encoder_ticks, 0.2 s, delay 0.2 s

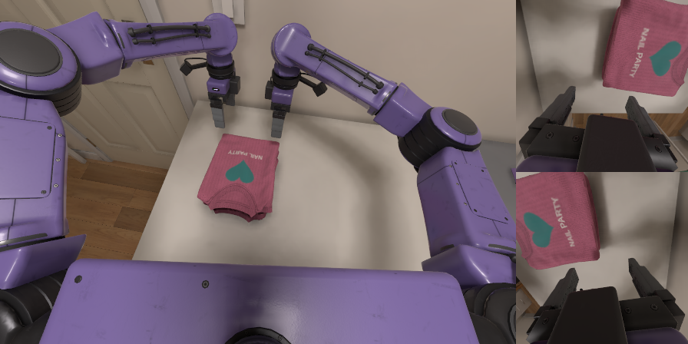R joints 80 17 100 72 -51 -122 17, 540 -45 960, -16 3 -99, 97 -18 -16, 94. L joints 111 15 51 69 -25 -92 -34, 569 116 960, -16 3 -99, -97 18 16, 94. Torso joints 774. Base. Head 2 63. Camera 114 2 1470, 45 2 -89, 4 -100 0
2962,2244,3191,2872,1467,665,2242,94,3306,2215,2627,2829,1761,1004,1661,94,774,0,0,2048,2071,2765

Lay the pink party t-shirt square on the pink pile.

2996,2385,3192,3121,1484,656,2354,94,3437,2364,2602,3067,1679,1085,1689,94,774,0,0,2048,2071,2765
